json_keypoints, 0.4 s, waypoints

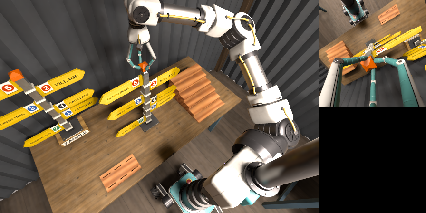R 589 -2 564, 0 0 -100, 86 51 0, 29, tips 0 -25 199, 8 5 195, -23 15 199. Base. Camera 102 274 1104, 41 -34 -84, -60 -80 3
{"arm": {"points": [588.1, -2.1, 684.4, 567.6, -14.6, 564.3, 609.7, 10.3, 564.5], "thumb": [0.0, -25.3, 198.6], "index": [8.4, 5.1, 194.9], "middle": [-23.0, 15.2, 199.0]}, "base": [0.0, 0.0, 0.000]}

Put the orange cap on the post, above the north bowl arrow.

{"arm": {"points": [584.6, 1.3, 664.3, 571.1, -8.7, 544.3, 600.3, 8.6, 544.3], "thumb": [0.0, -12.6, 195.8], "index": [8.0, 4.5, 194.7], "middle": [-11.6, -2.8, 193.8]}, "base": [0.0, -0.1, 0.000]}
